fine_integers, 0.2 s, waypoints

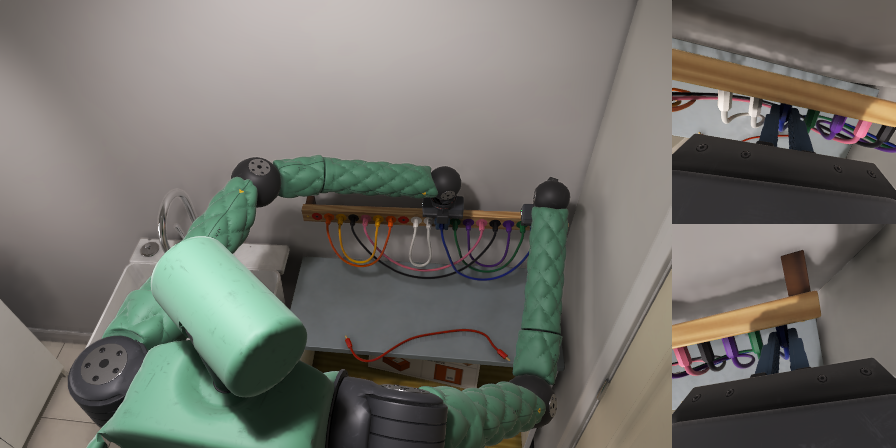R 888 -516 277, 33 3 -94, 7 -100 0, 14. L 869 -250 277, 17 1 -99, 7 -100 0, 14. Camera -262 -316 1534, 64 22 -73, 21 -97 -11
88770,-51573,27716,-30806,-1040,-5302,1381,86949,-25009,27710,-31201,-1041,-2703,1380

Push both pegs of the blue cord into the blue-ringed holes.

88939,-51567,27716,-30794,-879,-5531,0,87130,-25001,27510,-31206,-1033,-2943,0
